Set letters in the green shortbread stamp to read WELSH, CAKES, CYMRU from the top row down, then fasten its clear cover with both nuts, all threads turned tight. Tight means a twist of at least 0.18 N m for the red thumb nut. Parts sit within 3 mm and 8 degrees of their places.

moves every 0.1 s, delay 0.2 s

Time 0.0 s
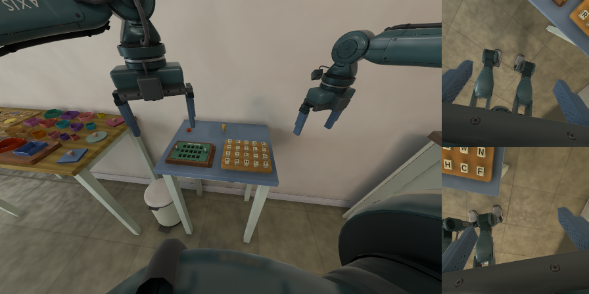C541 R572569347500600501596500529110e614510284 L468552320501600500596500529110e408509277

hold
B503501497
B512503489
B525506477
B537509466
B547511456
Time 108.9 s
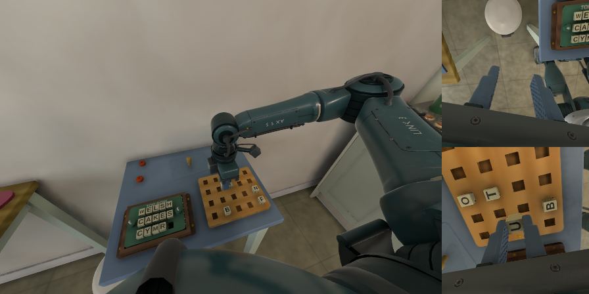C541 R499606320500600500530500404021e572534325 L397560279500600500600500497044e366532216

R452500469
R453501470e446501497
R455503471e448501493
R459507473
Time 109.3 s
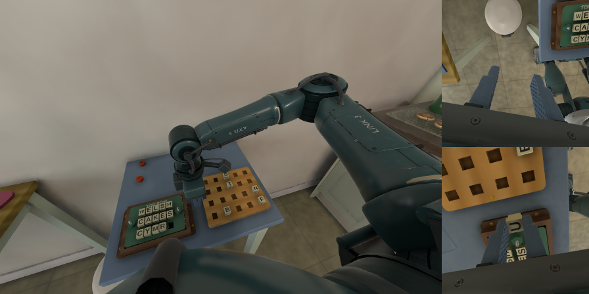C541 R479606307501600500529500404021e549536327 L397560279500600500600500497044e366532216

R472515482
R486521492
R497517498
hold
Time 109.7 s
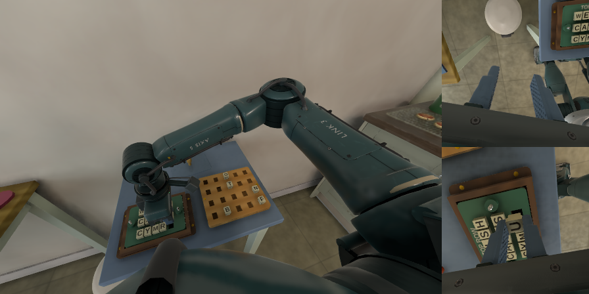C541 R462609296501600500530500404021e530537324 L397560279500600500600500497044e366532216

R500500500
hold
R500500501
R500503501
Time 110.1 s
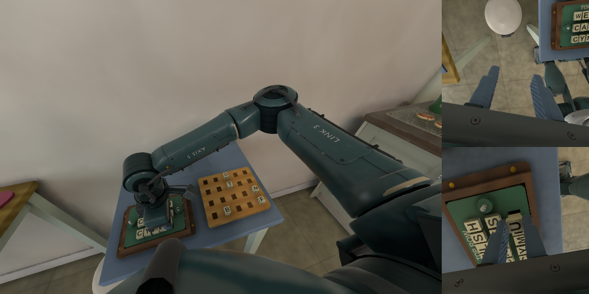C541 R461613295500600500529500404021e528540324 L397560279500600500600500497044e366532216

R501507500
R501510500
R501512500
R500511500
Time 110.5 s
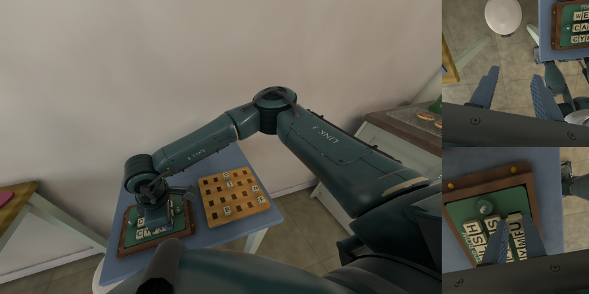C541 R461615296500600500530500404021e528541324 L397560279500600500600500497044e366532216

R500509500
R500505500
hold
hold
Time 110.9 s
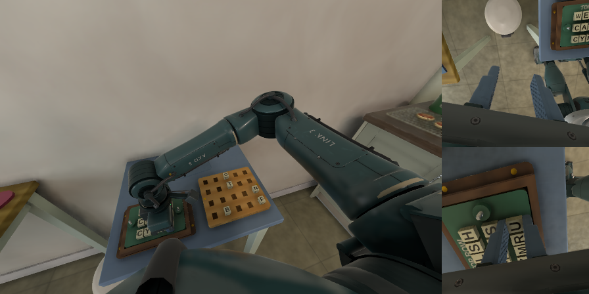C541 R461619296500600500530500404021e528543324 L397560279500600500600500497044e366532216

R500501500500500500510
R500501500500500500503
R500495500
R499485502
R500473503500499500500
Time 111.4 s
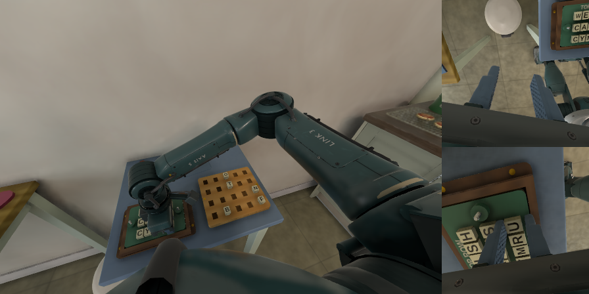C541 R461619296500600500530500404024e528543324 L397560279500600500600500497044e366532216

R500466508500498500500
R501472520500492500516
R501485533500481500500
R502496544500473500500
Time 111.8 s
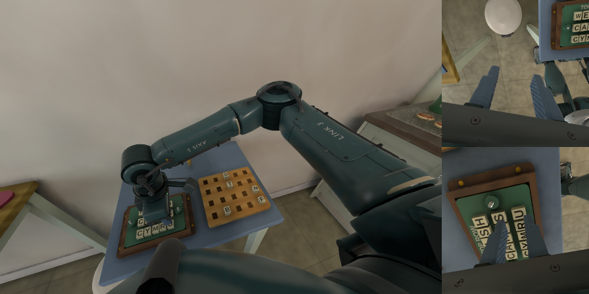C541 R461608298500600500532500405024e530538324 L397560279500600500600500497044e366532216

R502500550500471500500
R502501552500471500500
R502500552500471500500
R502500552500471500500
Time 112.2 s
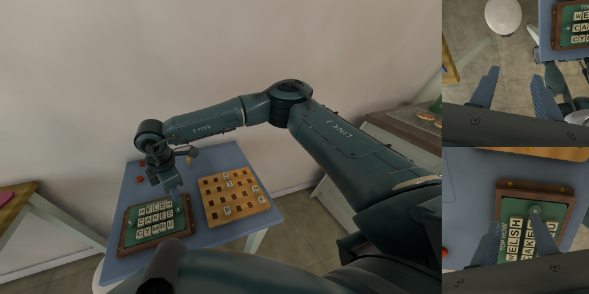C541 R462606317500600500564500423040e535538326 L397560279500600500600500497044e366532216

R502501552500471501500
R502501552500471501500
R502500552500471500500
R502501547501472500500
